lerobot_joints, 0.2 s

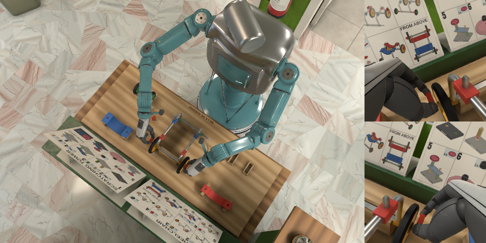R joints 76 30 -54 78 57 -61 47, 687 -131 111, 0 44 -90, 100 -1 0, 7, tips 15 31 124, 15 62 125, 6 45 63. L joints 66 13 -29 76 37 -75 37, 689 94 111, -1 -43 -90, -100 0 1, 7, tips 15 -31 124, 15 -62 125, 7 -45 62. Torso joints 210. Base. Camera 989 269 1808, -26 -18 -95, -59 81 1
{"right_j1.pos": 76.1, "right_j2.pos": 30.5, "right_j3.pos": -54.3, "right_j4.pos": 78.3, "right_j5.pos": 56.8, "right_j6.pos": -61.0, "right_j7.pos": 47.3, "right_grip.pos": 8, "right_thumb_x.pos": 15.3, "right_thumb_y.pos": 31.0, "right_thumb_z.pos": 124.1, "right_index_x.pos": 15.4, "right_index_y.pos": 62.0, "right_index_z.pos": 124.9, "right_middle_x.pos": 6.5, "right_middle_y.pos": 44.8, "right_middle_z.pos": 62.6, "left_j1.pos": 66.1, "left_j2.pos": 13.2, "left_j3.pos": -29.5, "left_j4.pos": 75.8, "left_j5.pos": 37.5, "left_j6.pos": -74.8, "left_j7.pos": 36.9, "left_grip.pos": 8, "left_thumb_x.pos": 15.3, "left_thumb_y.pos": -30.9, "left_thumb_z.pos": 123.9, "left_index_x.pos": 15.3, "left_index_y.pos": -61.8, "left_index_z.pos": 125.3, "left_middle_x.pos": 6.5, "left_middle_y.pos": -44.9, "left_middle_z.pos": 62.3, "t1.pos": 209.9, "forward.pos": 0.0, "left.pos": 0.0, "turn_left.pos": 0.0}

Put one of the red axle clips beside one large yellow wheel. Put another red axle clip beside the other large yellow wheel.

{"right_j1.pos": 76.1, "right_j2.pos": 30.5, "right_j3.pos": -54.3, "right_j4.pos": 78.4, "right_j5.pos": 56.8, "right_j6.pos": -61.0, "right_j7.pos": 47.3, "right_grip.pos": 0, "right_thumb_x.pos": 17.3, "right_thumb_y.pos": 51.8, "right_thumb_z.pos": 117.1, "right_index_x.pos": 18.4, "right_index_y.pos": 43.7, "right_index_z.pos": 117.7, "right_middle_x.pos": 6.5, "right_middle_y.pos": 44.8, "right_middle_z.pos": 62.5, "left_j1.pos": 65.9, "left_j2.pos": 13.4, "left_j3.pos": -29.4, "left_j4.pos": 76.1, "left_j5.pos": 37.5, "left_j6.pos": -74.9, "left_j7.pos": 36.9, "left_grip.pos": 0, "left_thumb_x.pos": 17.1, "left_thumb_y.pos": -51.2, "left_thumb_z.pos": 117.2, "left_index_x.pos": 18.6, "left_index_y.pos": -42.7, "left_index_z.pos": 118.1, "left_middle_x.pos": 6.5, "left_middle_y.pos": -44.9, "left_middle_z.pos": 62.2, "t1.pos": 209.9, "forward.pos": 0.0, "left.pos": 0.0, "turn_left.pos": 0.0}
